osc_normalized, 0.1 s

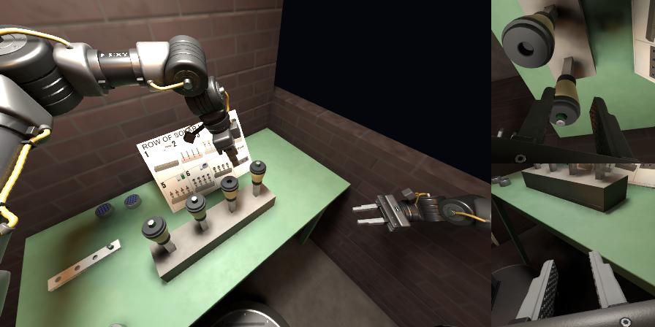R 425 -399 99, 7 95 -32, 100 -4 8, 35. L 537 24 280, 4 -29 -96, 99 12 1, 38. Base. Camera 131 -2 660, 70 -1 -71, -2 -100 0

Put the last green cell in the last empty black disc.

[0.000, 0.000, 0.000, 0.000, 0.000, 0.000, 0.36, -0.025, 0.139, -0.035, 0.016, -0.002, 0.005, 0.26, 0.000, 0.000, 0.000]
